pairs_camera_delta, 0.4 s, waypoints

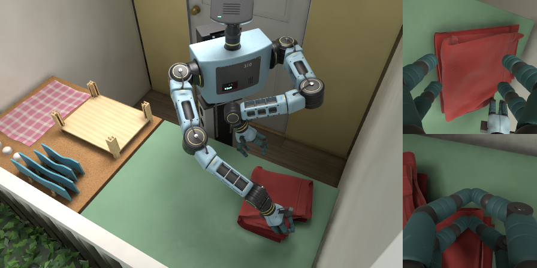R 338 370 1292, 63 65 43, -31 72 -63, 0, tips 19 -3 130, 19 7 131, -19 2 131, -19 -7 131. L 230 69 1403, 49 68 54, 81 -14 -56, 70, tips 19 43 131, 19 -43 131, -19 -43 131, -19 43 131. Base. Camera 1282, -6 -67 -74

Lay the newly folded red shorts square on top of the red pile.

R: position x=-1 y=+0 z=-4 rotation rx=-0.1 ry=+0.0 rz=+0.1 grip=+1 thumb thumb_x=+0 thumb_y=+21 thumb_z=-13 index index_x=+0 index_y=-32 index_z=-23 middle middle_x=+0 middle_y=-32 middle_z=-24 ring ring_x=+0 ring_y=+33 ring_z=-24 | L: position x=+0 y=+1 z=-1 rotation rx=+0.1 ry=+0.0 rz=+0.0 grip=+1 thumb thumb_x=+0 thumb_y=+0 thumb_z=+0 index index_x=+0 index_y=+0 index_z=+0 middle middle_x=+0 middle_y=+0 middle_z=+0 ring ring_x=+0 ring_y=+0 ring_z=+0 | base forward=+0 left=+0 turn_left=+0.0
